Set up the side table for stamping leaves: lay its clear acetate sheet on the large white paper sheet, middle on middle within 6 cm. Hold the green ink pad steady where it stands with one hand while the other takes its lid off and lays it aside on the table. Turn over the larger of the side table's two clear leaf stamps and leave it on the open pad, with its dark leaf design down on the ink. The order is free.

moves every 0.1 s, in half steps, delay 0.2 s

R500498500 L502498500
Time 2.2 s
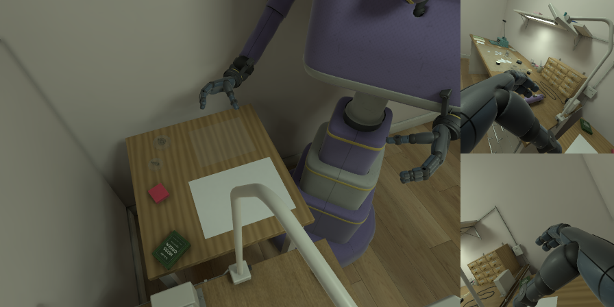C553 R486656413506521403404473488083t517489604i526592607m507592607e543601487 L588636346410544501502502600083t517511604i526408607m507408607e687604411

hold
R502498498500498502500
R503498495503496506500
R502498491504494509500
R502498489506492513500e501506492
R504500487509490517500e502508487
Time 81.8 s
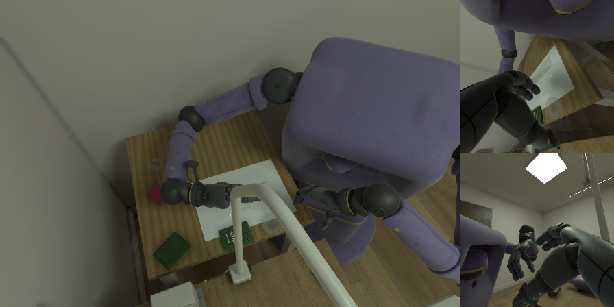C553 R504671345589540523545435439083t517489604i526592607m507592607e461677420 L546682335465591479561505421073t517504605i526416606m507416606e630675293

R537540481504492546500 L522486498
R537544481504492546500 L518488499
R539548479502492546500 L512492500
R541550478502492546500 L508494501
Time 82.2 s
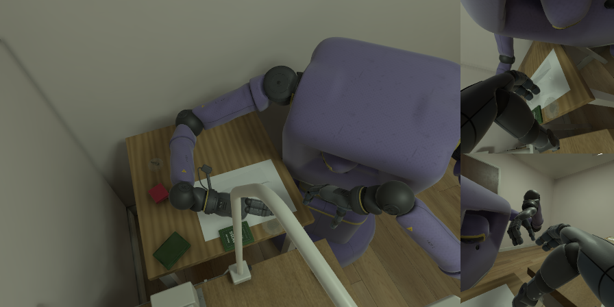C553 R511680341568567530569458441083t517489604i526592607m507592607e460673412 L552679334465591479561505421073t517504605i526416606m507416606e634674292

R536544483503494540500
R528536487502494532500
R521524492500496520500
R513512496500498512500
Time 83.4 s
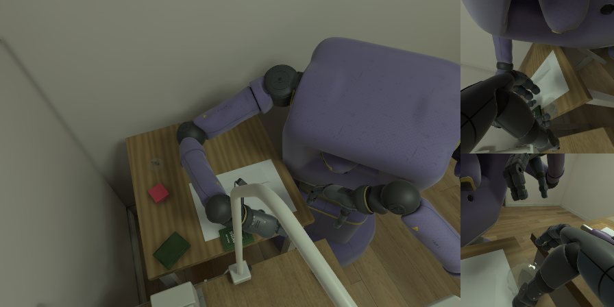C553 R522697336530588537584494446083t517489604i526592607m507592607e463672398 L553678334465591479561505421073t517504605i526416606m507416606e635673292

R507528507
R503516504
R502506502
hold
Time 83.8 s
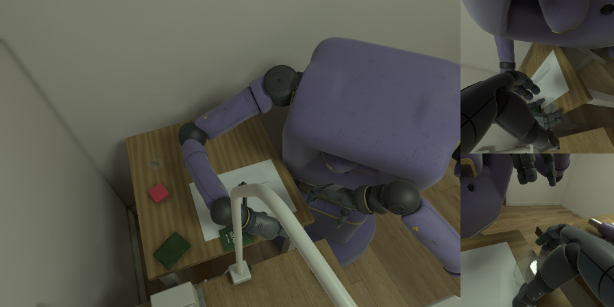C553 R524706338530588537584494446083t517489604i526592607m507592607e463675400 L553678334465591479561505421073t517504605i526416606m507416606e635673292

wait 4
R500496500
hold
hold
hold
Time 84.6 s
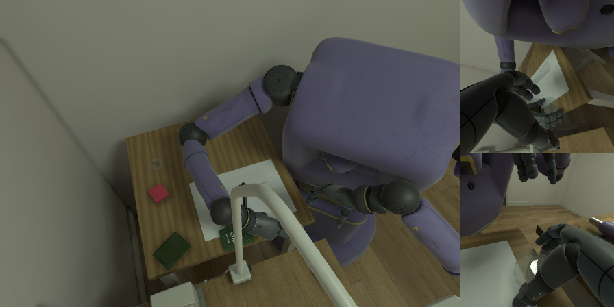C553 R524707338530588537584494446083t517489604i526592607m507592607e463675400 L553678334465591479561505421073t517504605i526416606m507416606e635673292

Rt500514502i500488500m500488500
hold
Rt500514501i500489500m500489500
Rt500496500i500489500m500489500
Ri500488500m500501500
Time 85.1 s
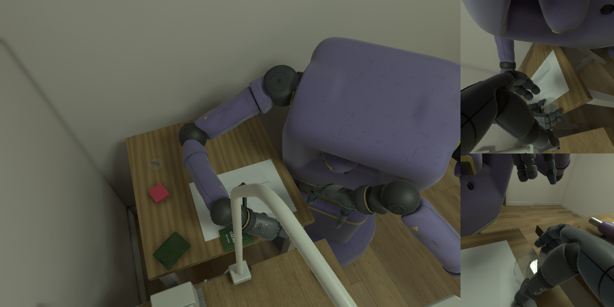C553 R524706338530588537584494446071t517497605i526583607m507583607e463675400 L553678334465591479561505421073t517504605i526416606m507416606e635673292

Ri500489500
Rm500501500
Rt500505501i500496499m500498499
Rt500512502i500493499m500496499
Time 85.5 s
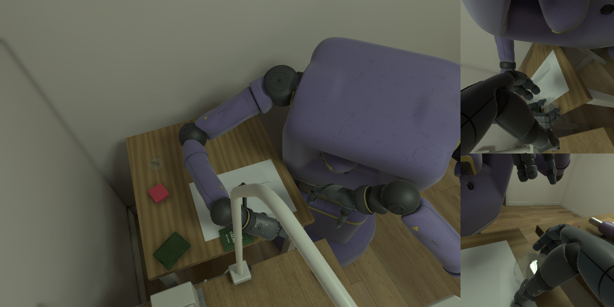C553 R524706338530588537584494446067t517494606i526576607m507576607e463675400 L553678334465591479561505421073t517504605i526416606m507416606e635673292

Rt500517502i500490498m500495499
hold
Ri500489499m500494500
hold
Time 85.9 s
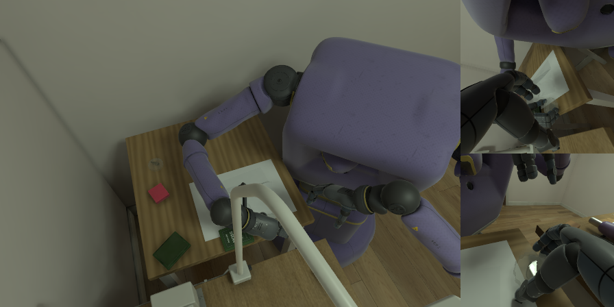C553 R524706338530588537584494446061t518498606i526574606m507574606e463675400 L553678334465591479561505421073t517504605i526416606m507416606e635673292

Rt498513501m500493500
hold
hold
hold
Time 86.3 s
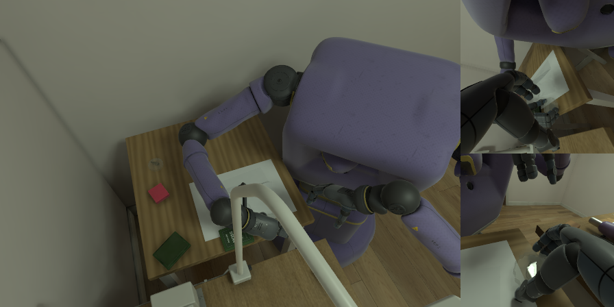C553 R524706338530588537584494446060t518498606i526573607m507573607e463675400 L553678334465591479561505421073t517504605i526416606m507416606e635673292

hold
R500474502
R496450501
R473438495500506500500
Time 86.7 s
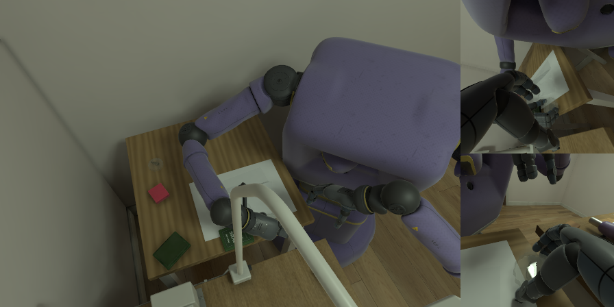C553 R524706338530588537584494446060t518497606i526573607m507573607e463675400 L553678334465591479561505421073t517504605i526416606m507416606e635673292

R443442488500514500500
R419462482500518498500
R409486480502520498500
R405496481502522498500
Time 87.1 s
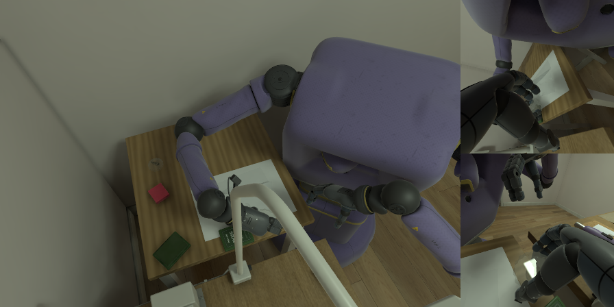C553 R515694336532588535580494441060t518497606i526573607m507573607e461670402 L553678334465591479561505421073t517504605i526416606m507416606e635673292

R403496481502522498500
R403496479500520498500
R403498479500520500500
R405496479500518502500
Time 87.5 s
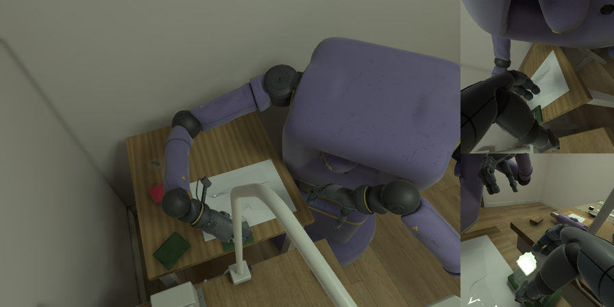C553 R494694331540587530570493429060t517497606i526573607m507573607e459667406 L553678334465591479561505421073t517504605i526416606m507416606e635673292

R407496478500518502500
R407498478500516502500
R407498480499516504500
R415498481499514504500
